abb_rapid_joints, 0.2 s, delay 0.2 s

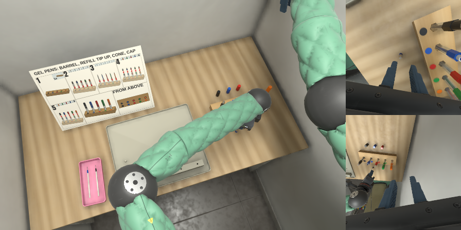R joints 108 -13 115 46 51 101 -46, 993 -385 414, -30 -8 -95, 28 -96 0, 30. L joints 89 8 -106 87 89 -74 129, 754 -176 89, 0 0 -100, 77 -64 0, 28. Torso joints 720. Base. Camera 534 220 1068, 34 -14 -93, -38 -92 0
T_ROB_R: MoveAbsJ [108.2,-12.7,114.7,45.6,50.8,100.7,-45.8], vmax, fine, tool0;
T_ROB_R: g_MoveTo 29.6;
T_ROB_L: MoveAbsJ [88.7,8.5,-106.1,86.8,89.1,-73.6,128.8], vmax, fine, tool0;
T_ROB_L: g_MoveTo 28.2;
Set_torso [720.4];
Set_base [0.0,0.0,0.0];

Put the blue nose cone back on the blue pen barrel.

T_ROB_R: MoveAbsJ [108.2,-12.7,114.7,45.6,50.8,100.7,-45.9], vmax, fine, tool0;
T_ROB_L: MoveAbsJ [87.7,8.8,-107.4,87.4,87.9,-72.2,132.7], vmax, fine, tool0;
Set_torso [718.9];
